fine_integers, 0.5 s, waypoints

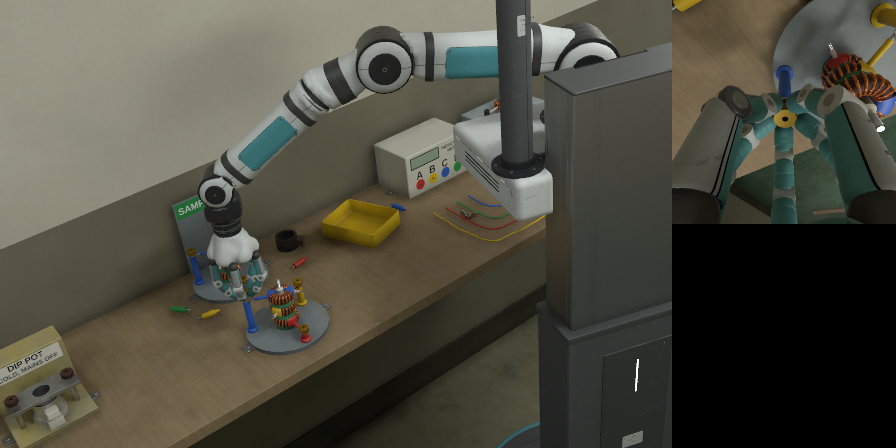R 242 680 117, 0 0 -100, -91 -41 0, 18, tips 0 -16 147, 16 -5 146, 11 14 146, -10 14 147, -15 -5 146. Base. Camera -1180 730 1078, 84 -16 -51, -27 -95 -14
24239,67965,11690,26326,-17126,-38,1761,0,-1560,14673,1626,-517,14632,1056,1429,14601,-1006,1376,14680,-1499,-467,14642,0,0,0

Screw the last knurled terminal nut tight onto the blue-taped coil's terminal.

24259,67953,11419,26319,-17203,-18,299,50,-929,14335,823,-419,14227,564,889,14213,-452,679,14258,-851,-216,14293,-6,-15,0
